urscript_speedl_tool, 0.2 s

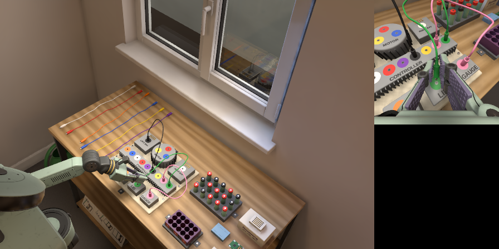R -146 1300 935, 78 61 14, 18 0 -98, 12. Base. Camera 2170, 3 71 70, 100 -4 0

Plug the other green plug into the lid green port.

speedl(in_tool([0.004, -0.001, 0.007, 0.00, 0.00, 0.00]), a=5)
rq_move(235)
set_base([0.000, 0.000, 0.00])
